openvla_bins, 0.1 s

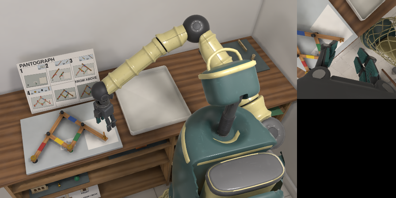R -207 114 1557, -1 64 77, 76 51 -41, 60. Base. Camera 1497, 1 -63 -78

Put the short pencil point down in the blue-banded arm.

done
